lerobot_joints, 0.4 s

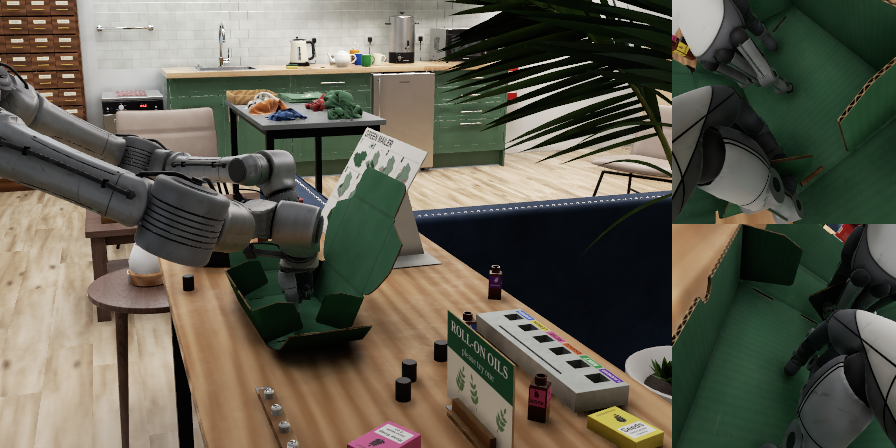R joints 60 40 -75 95 79 -42 -16, 631 -41 15, 1 0 -100, 21 98 0, 47, tips 12 6 130, 17 92 132, 7 47 80, -11 44 71. L joints 49 35 -50 92 66 -67 -39, 676 106 37, 20 17 -97, -5 99 16, 0, tips 18 -41 123, 20 -55 122, 7 -52 71, -11 -47 60. Torso joints 721. Base. Camera 329 -1430 571, 26 93 -26, 96 -27 -1
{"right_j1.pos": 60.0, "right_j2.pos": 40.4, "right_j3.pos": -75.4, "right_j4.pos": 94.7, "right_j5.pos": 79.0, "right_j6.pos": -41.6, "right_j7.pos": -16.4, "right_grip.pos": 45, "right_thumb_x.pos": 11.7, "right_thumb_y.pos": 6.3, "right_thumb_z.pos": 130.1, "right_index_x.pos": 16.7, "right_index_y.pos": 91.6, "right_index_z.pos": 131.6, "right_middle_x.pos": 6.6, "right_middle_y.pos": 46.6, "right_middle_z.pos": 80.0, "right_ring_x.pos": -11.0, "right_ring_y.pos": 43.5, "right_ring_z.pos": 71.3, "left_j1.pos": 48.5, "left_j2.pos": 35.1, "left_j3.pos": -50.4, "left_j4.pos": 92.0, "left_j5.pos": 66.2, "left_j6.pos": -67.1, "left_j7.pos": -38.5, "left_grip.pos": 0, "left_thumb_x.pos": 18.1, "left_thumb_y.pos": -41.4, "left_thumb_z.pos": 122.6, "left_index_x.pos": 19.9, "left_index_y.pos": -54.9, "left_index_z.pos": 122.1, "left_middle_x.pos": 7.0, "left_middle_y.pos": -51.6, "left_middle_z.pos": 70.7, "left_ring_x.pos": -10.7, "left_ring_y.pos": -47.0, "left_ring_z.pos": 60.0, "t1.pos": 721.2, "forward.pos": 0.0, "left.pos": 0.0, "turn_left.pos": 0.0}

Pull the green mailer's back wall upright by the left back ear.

{"right_j1.pos": 59.0, "right_j2.pos": 39.6, "right_j3.pos": -75.9, "right_j4.pos": 93.2, "right_j5.pos": 78.7, "right_j6.pos": -40.9, "right_j7.pos": -16.8, "right_grip.pos": 31, "right_thumb_x.pos": 12.6, "right_thumb_y.pos": 9.7, "right_thumb_z.pos": 129.6, "right_index_x.pos": 14.7, "right_index_y.pos": 88.7, "right_index_z.pos": 132.6, "right_middle_x.pos": 6.8, "right_middle_y.pos": 46.7, "right_middle_z.pos": 80.5, "right_ring_x.pos": -11.0, "right_ring_y.pos": 43.5, "right_ring_z.pos": 70.6, "left_j1.pos": 46.8, "left_j2.pos": 35.1, "left_j3.pos": -50.8, "left_j4.pos": 92.6, "left_j5.pos": 65.5, "left_j6.pos": -65.8, "left_j7.pos": -38.9, "left_grip.pos": 0, "left_thumb_x.pos": 21.3, "left_thumb_y.pos": -66.3, "left_thumb_z.pos": 110.3, "left_index_x.pos": 23.9, "left_index_y.pos": -38.0, "left_index_z.pos": 111.1, "left_middle_x.pos": 7.0, "left_middle_y.pos": -49.6, "left_middle_z.pos": 69.7, "left_ring_x.pos": -10.7, "left_ring_y.pos": -47.1, "left_ring_z.pos": 59.9, "t1.pos": 719.6, "forward.pos": 0.0, "left.pos": -0.1, "turn_left.pos": 0.0}
